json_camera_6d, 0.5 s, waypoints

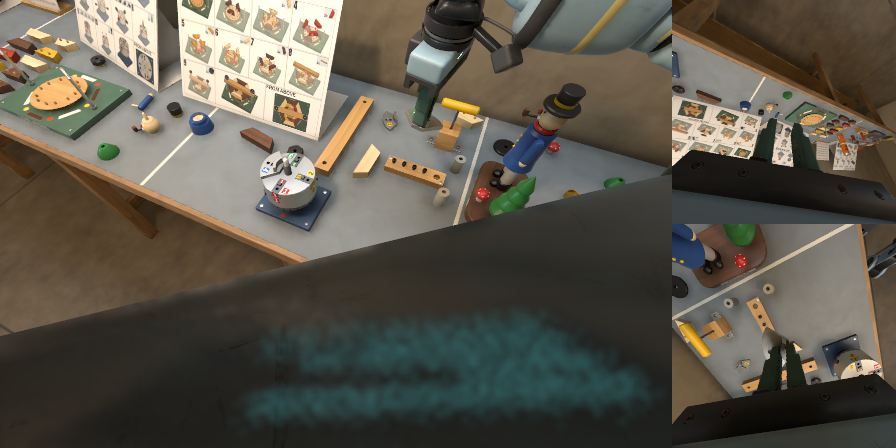R 143 -181 489, 0 49 87, -59 71 -40, 8. L -476 -97 316, -14 -7 99, -98 -14 -14, 21. Base. Head -15 60. Camera 540, 0 -50 -87
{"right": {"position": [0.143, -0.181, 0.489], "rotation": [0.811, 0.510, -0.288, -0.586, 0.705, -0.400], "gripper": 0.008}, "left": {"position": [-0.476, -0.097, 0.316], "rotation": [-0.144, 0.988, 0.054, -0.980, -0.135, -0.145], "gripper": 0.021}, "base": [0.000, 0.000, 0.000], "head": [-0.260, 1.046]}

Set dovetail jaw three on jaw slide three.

{"right": {"position": [0.098, -0.135, 0.475], "rotation": [0.899, 0.383, -0.214, -0.438, 0.777, -0.452], "gripper": 0.000}, "left": {"position": [-0.476, -0.097, 0.316], "rotation": [-0.144, 0.988, 0.055, -0.980, -0.135, -0.145], "gripper": 0.021}, "base": [0.000, 0.000, 0.000], "head": [-0.260, 1.046]}
